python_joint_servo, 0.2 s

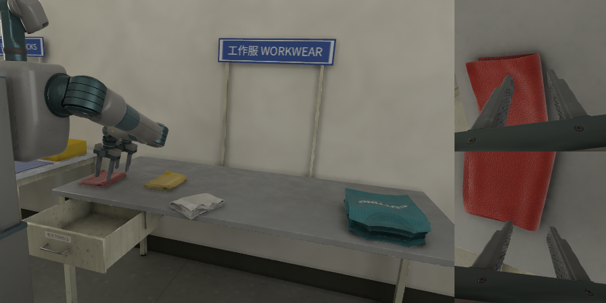R joints 66 6 -85 81 -109 76 69, 591 118 862, -1 23 -97, 7 -97 -23, 56. L joints 83 6 -114 50 87 -73 -129, 771 129 861, 9 24 -97, 5 -97 -24, 54. Torso joints 796. Base. Camera -726 -924 1375, 94 27 -22, 28 -96 5
right.servo_j([1.155, 0.112, -1.481, 1.407, -1.910, 1.323, 1.198])
right.gripper.move(0.056)
left.servo_j([1.449, 0.108, -1.998, 0.878, 1.513, -1.266, -2.257])
left.gripper.move(0.054)
torso.move(0.796)
base.move(0.000, 0.000, 0.000)

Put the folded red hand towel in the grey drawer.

right.servo_j([1.150, 0.100, -1.473, 1.363, -1.909, 1.309, 1.201])
left.servo_j([1.443, 0.102, -1.998, 0.866, 1.510, -1.263, -2.260])
